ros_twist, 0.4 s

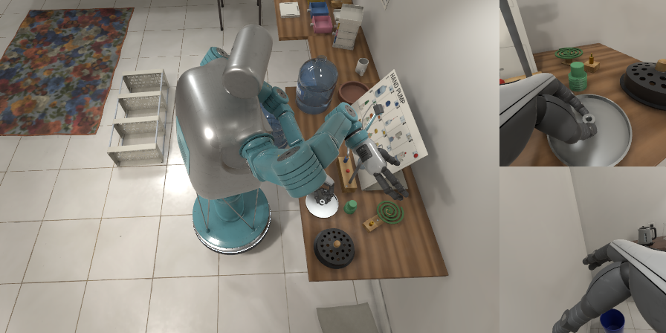R 392 -474 426, 64 -57 -51, -53 -81 24, 96, tips 15 -12 123, 21 106 124, 4 106 125. L 323 -321 19, -29 -57 -77, -89 46 0, 5, tips 15 -33 124, 15 -63 125, 6 -44 74. Base. Camera -105 -697 1153, 16 48 -86, 93 -37 -3

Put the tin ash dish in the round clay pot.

right_twist: {linear: {x: 0.000, y: 0.000, z: 0.000}, angular: {x: 0.00, y: 0.00, z: 0.00}}
right_gripper: {position: 0.096}
right_thumb: {thumb_x: 0.000, thumb_y: 0.000, thumb_z: 0.000}
right_index: {index_x: 0.000, index_y: 0.000, index_z: 0.000}
right_middle: {middle_x: 0.000, middle_y: 0.000, middle_z: 0.000}
left_twist: {linear: {x: 0.003, y: 0.004, z: 0.035}, angular: {x: -0.01, y: 0.03, z: -0.03}}
left_gripper: {position: 0.000}
left_thumb: {thumb_x: 0.001, thumb_y: -0.007, thumb_z: -0.002}
left_index: {index_x: 0.000, index_y: 0.009, index_z: -0.003}
left_middle: {middle_x: 0.000, middle_y: 0.000, middle_z: -0.006}
cmd_vel: {linear: {x: 0.000, y: 0.000}, angular: {z: 0.000}}
